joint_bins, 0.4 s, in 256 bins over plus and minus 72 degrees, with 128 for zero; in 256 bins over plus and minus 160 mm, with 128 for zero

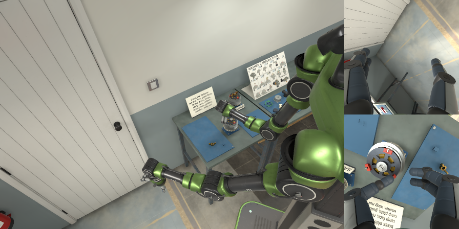R joints 21 7 86 -42 -85 -103, 462 -456 967, -5 -4 -100, 13 99 -5, 30, tips 0 -24 129, 12 23 131, -12 23 131. L joints 0 38 50 0 -99 0, 727 220 1018, 48 0 -88, -88 0 -48, 126, tips 0 75 145, 12 -74 147, -12 -74 147. Torso joints 833. Base. Camera 211 614 2184, 40 -58 -71, -89 -43 -15

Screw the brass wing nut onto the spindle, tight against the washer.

109 126 120 131 146 125 59 128 128 128 128 128 128 128 128 128 128 128 128 128 128 128 255 128 128 128 128 128 128 128 128 128 128 128 128 128
